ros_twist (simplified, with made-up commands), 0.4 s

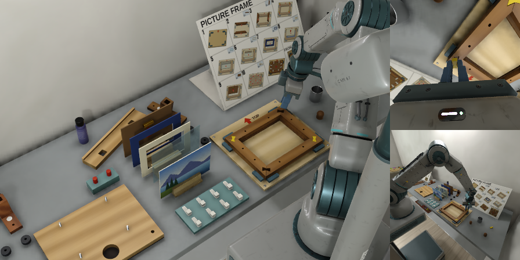R 509 -286 65, 11 12 -99, -70 71 1, 11. Base. Camera -302 644 1224, 55 -40 -73, -58 -81 0

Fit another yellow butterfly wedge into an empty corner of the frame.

twist: {linear: {x: 0.001, y: 0.012, z: -0.011}, angular: {x: 0.00, y: -0.01, z: 0.04}}
gripper: {position: 0.000}
cmd_vel: {linear: {x: 0.000, y: 0.000}, angular: {z: 0.000}}
